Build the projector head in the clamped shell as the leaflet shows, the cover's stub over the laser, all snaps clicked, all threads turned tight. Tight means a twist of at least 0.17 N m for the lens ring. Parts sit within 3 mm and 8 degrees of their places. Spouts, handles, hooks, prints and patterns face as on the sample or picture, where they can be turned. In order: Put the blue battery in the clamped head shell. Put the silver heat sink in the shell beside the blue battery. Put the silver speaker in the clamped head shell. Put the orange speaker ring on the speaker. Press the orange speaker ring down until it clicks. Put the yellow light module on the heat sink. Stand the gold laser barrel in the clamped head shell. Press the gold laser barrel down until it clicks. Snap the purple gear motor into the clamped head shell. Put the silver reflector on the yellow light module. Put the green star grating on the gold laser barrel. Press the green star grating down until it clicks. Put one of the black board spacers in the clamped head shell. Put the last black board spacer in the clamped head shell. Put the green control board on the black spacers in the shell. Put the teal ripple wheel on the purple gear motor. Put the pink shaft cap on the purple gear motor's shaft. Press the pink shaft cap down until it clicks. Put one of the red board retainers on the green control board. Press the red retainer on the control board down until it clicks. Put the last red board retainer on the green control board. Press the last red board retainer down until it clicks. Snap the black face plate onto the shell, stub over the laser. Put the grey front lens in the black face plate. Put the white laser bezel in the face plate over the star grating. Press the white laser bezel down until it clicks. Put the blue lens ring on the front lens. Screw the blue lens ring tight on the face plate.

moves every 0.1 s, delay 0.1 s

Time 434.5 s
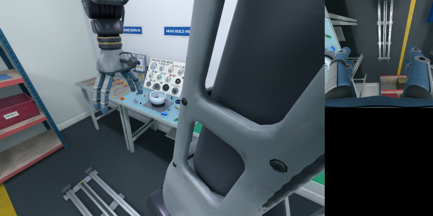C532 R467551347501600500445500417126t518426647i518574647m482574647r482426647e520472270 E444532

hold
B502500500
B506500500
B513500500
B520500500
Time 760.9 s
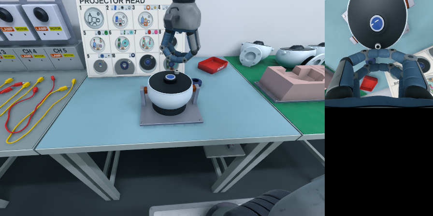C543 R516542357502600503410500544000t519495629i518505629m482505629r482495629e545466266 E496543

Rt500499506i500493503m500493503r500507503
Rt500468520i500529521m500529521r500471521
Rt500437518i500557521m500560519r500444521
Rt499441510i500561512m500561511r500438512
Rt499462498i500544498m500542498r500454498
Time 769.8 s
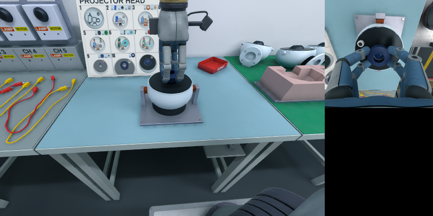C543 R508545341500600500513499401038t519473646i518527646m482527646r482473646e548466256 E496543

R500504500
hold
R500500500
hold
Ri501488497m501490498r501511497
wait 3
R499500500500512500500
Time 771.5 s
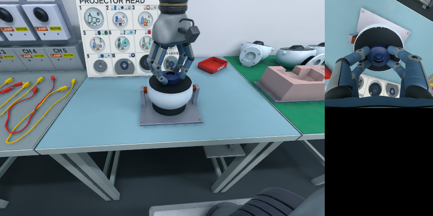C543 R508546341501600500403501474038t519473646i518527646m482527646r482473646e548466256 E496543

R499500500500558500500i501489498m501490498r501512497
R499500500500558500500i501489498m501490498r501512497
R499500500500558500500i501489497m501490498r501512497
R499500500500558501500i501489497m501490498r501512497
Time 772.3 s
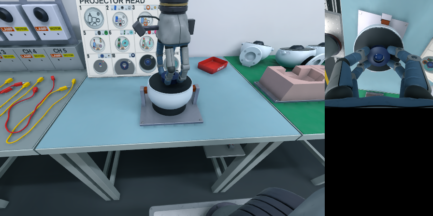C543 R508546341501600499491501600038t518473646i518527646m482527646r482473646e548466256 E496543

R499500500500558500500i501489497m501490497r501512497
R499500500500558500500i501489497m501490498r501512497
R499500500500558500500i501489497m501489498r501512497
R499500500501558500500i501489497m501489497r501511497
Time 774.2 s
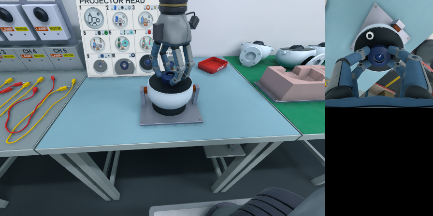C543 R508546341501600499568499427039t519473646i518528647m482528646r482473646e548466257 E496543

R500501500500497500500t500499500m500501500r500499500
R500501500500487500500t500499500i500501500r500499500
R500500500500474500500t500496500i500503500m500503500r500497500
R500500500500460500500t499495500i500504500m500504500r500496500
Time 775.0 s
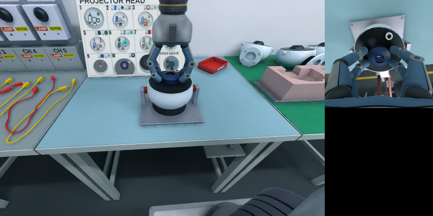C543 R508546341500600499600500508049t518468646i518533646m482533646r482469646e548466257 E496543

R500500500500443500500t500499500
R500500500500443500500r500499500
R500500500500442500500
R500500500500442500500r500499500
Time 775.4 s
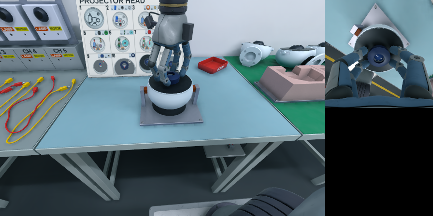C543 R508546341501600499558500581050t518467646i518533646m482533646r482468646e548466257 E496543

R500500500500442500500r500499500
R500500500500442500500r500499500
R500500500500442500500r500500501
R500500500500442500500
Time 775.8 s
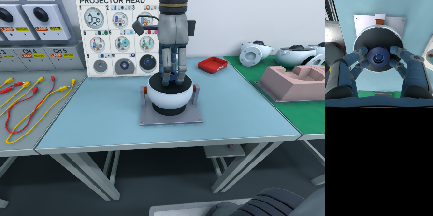C543 R508546341501600500475500597050t518467646i518533646m482533646r482467646e548466256 E496543

R500499500500442500500
R500499500500443500500
R500500500500443500500
R500500500500442500500
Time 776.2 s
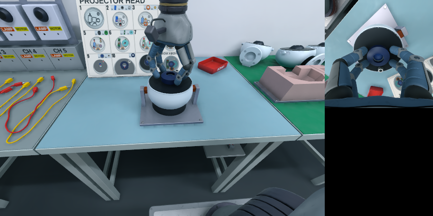C543 R508546341500600500406500534050t518467646i518533646m482533646r482467647e548466256 E496543

R500500500500442500500
R500500500500442499500
R500500500500442499500
R500500500500442500500
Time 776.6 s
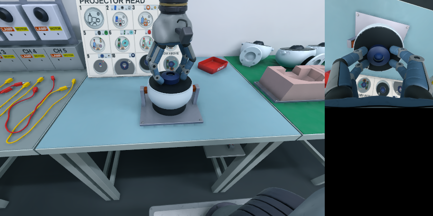C543 R508546341501600500409501459050t518467646i518533646m482533646r482467647e548466256 E496543

R500500500500442500500
R500500500500443500500
R500500500500445500500
R500500500500454500500
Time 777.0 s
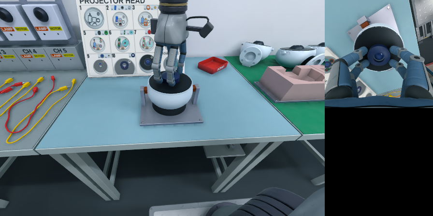C543 R508546341500600500471500404050t518467646i518533646m482533646r482467647e548466256 E496543

R500500500500467500500
R500500500500482500500
hold
hold
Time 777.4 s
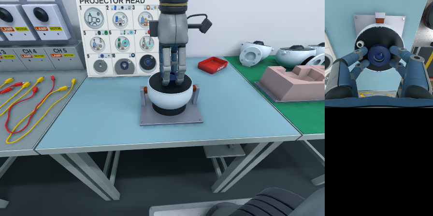C543 R508546341500600500513500401050t518467646i518533646m482533646r482467647e548466256 E496543

hold
R500500499t500503501i500497501m500497501r500504500
R500500499500501500500t500504501i500495501m500496501r500505500
Rt500505500i500495500m500496500r500505500
R500500500500503500500t500505500i500495500m500495500r500505500
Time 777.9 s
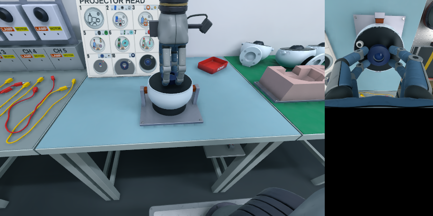C543 R508546341500600500512500401044t518470647i518530647m482531647r482471647e548466256 E496543

R500500500500513500500t500503499i500496499m500496499r500504499
R500500500500526500500t500506498i500491498m500492498r500508498
R500500500500540500500t500510497i500486496m500488497r500513496
R500500500500551500500t500507498i500490497m500493498r500508497
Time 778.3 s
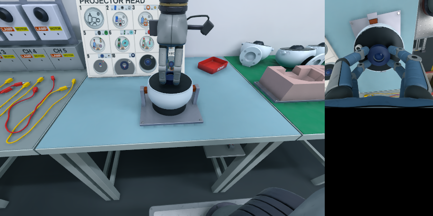C543 R508546341500600500475500403040t518472646i518528647m482527646r482473646e548466256 E496543

R500500500500557500500t500507498i500489497m500492498r500510497
R500500500500558500500t500508498i500488497m500491498r500511497
R500499499500558500500t500509498i500487497m500490498r500512497
R500499499500557500500
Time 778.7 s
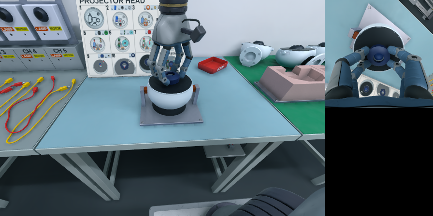C543 R508546341501600500410500456039t518472646i518527646m482526646r482473646e548466256 E496543

R500500499500557500500
R500500499500558500500r500513497
R500499499500558500500
R500499499500558501500
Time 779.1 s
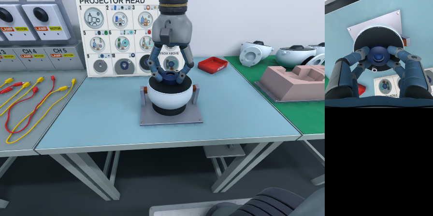C543 R508546341501600500408501540039t518472646i518527647m482526646r482473646e548466256 E496543

R500500499500558501500
R499500499500558500500
R499500499500558500500
R499500499500557500500
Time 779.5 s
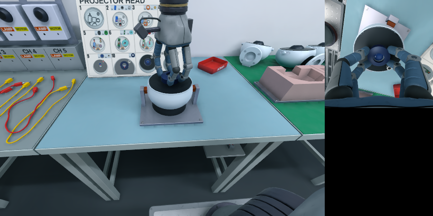C543 R509546341501600500471500596039t518472646i518527647m482526646r482474646e548466256 E496543

R499500500500557501500
R499500500500558501500
R499500500500558500500
R499500500500558500500
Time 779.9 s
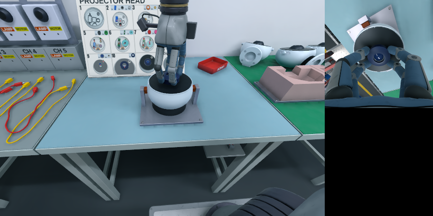C543 R509546341501600500545500589039t518473646i518527647m482526646r482474646e548466256 E496543

R499500500500558500500
R499500500500558500500
R499500500501557500500
R499500501501557500500
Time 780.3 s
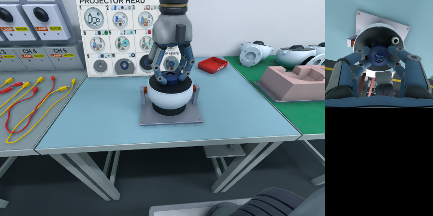C543 R509546341501600499597499524039t518473646i518528647m482527646r482474646e548466256 E496543

R499500501500558501500
R500500500500556501500
R500500500500546500500m500489497r500511497
R500500500500533500500
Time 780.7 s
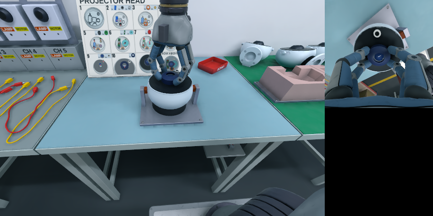C543 R508546341500600499579499439039t518473646i518528647m482526646r482474646e548466256 E496543

R500500500500518500500
Rt500507498i500488496m500491497r500509497
Rt500505498i500491497m500494498r500507498
hold
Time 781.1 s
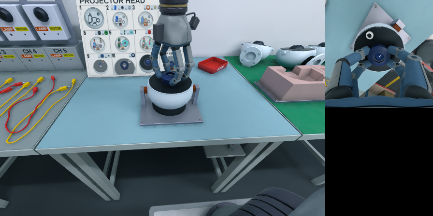C543 R508546341500600499568499427040t519472646i518528646m482527646r482473646e548466256 E496543

Rt500504499i500493498m500495499r500506499
Rt500502500i500497500m500498500r500502500
R500499501t500500501i500500501m500500501r500499500
Rm500501500
R500500500500497500500t500499500i500500499r500499500
R500500500500487500500i500500499m500501499
R500500500500475500500t500496500i500503500m500503500r500497500
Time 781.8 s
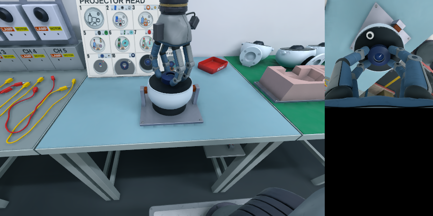C543 R508546341500600499570499428042t519471647i518529647m482528646r482472646e548466256 E496543

R500500500500460500500t500496500i500504500m500504500r500496500
R500500500500448500500t500497500m500504500r500497500
R500500500500443500500m500502500r500498500
R500500500500442500500
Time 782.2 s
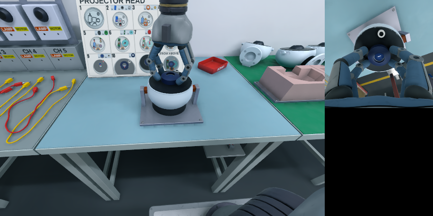C543 R508546341500600499597500476050t519467647i518533647m482531646r482469646e548466256 E496543

R500500500500442500500r500499500
R500500500500443500500m500501500r500499500
R500500500500443500500i500499500
R500500500500442500500r500499500
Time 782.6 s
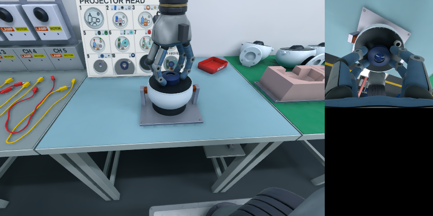C543 R508546341501600499574500567050t519467647i518533647m482532646r482468646e548466256 E496543

R500500500500442500500
R500499500500442500500
R500499500500442500500
R500500500500442500500
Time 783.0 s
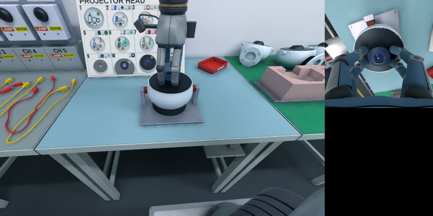C543 R508546341501600500507500600050t519467647i518533647m482533646r482467646e548466256 E496543

R500500500500443500500
R500500500500443500500
R500500500500442500500
R500500500500442500500
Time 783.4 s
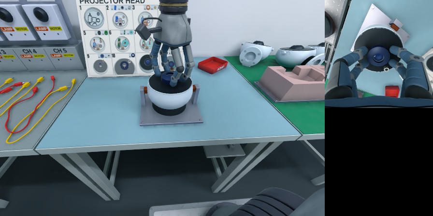C543 R508546341500600500422500562050t519467647i518533647m482533646r482467646e548466256 E496543

R500500500500442499500
R500500500500442499500
R500500500500442500500
R500500500500443500500
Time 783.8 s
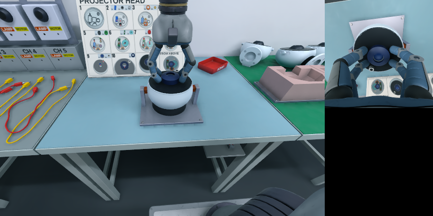C543 R508546341501600500400501491050t519467647i518533647m482533646r482467646e548466256 E496543

R500500500500443500500
R500500500500442500500
R500500500500442499500
R500500500500444499500
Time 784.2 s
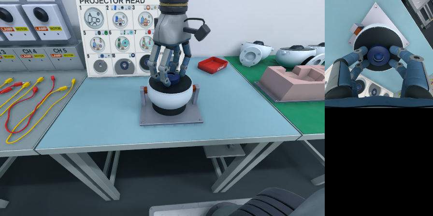C543 R508546341500600500452500412050t519467647i518533647m482533646r482467646e548466256 E496543

R500500500500454500500
R500500500500467500500
R500500500500483500500
R500500500500494500500
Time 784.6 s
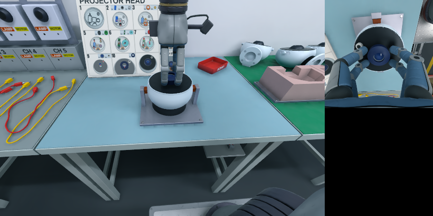C543 R508546341501600500511500401050t519467647i518533647m482533646r482467646e548466256 E496543

hold
hold
R500500500500501500500t500502500i500498500m500499500r500501500
R500500500500502500500t500505500i500495500m500496500r500505500
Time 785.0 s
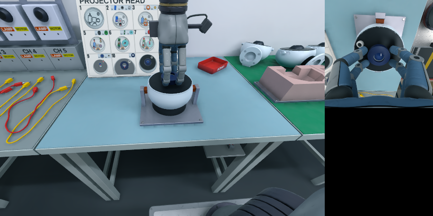C543 R508546341500600500513500401050t519467647i518533647m482533646r482467646e548466256 E496543

Rt500505500i500495500
R500500500500503500500t500505500i500495500m500496500r500505500
R500500500500513500500t500501500i500499500m500496500r500504500
R500500500500525500500t500502499i500498499m500499500r500502500
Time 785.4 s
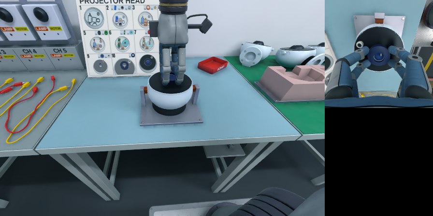C543 R508546341501600500507500400042t519471647i518529647m482529646r482472646e548466256 E496543

R500500500500540500500t500506498i500492498m500494499r500506498
R500500500500551500500t500510498i500487497m500490498r500511497
R500500500500556500500t500510498i500486497m500488497r500513497
R500500500500558500500
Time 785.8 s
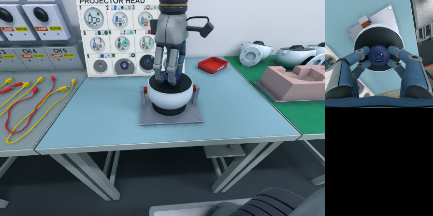C543 R508546341501600500456500410039t519472646i518528646m482527646r482473646e548466256 E496543

R500500500500558500500r500512497
R500500500500558500500
R500500500500558501500
R500500500500558501500
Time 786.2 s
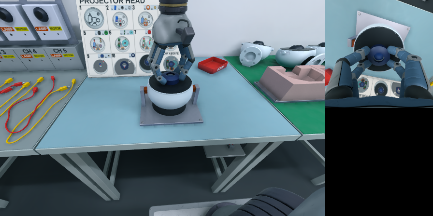C543 R508546341501600500403501476038t519473647i518527646m482527646r482473646e548466257 E496543

R500500499500558500500
R500500499500557500500
R500500500500557500500
R500500500500558500500
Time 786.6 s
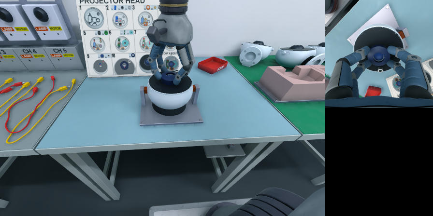C543 R509546341501600500419501558038t519473647i518527646m482527646r482473646e548466256 E496543

R499500500500558500500
R499500500500558500500
R499500500501558500500
R499500500501558500500
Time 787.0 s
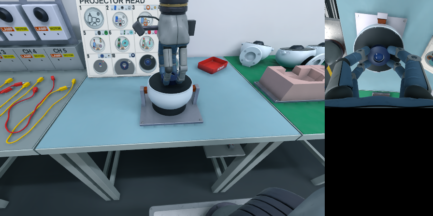C543 R509546341501600499503501600038t519473647i518527646m482527646r482473646e548466256 E496543

R499500500500557500500
R500500500500557500500
R500500500501558500500
R499500500501558500500
